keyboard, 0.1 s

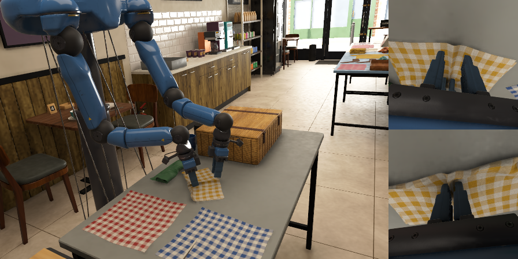R -46 636 1095, 19 98 3, -17 0 99, 10. L 48 607 1114, -18 98 -4, 17 0 -99, 30. Base. Camera 1451, -3 34 94, 100 7 0

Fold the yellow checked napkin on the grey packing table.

R> x5
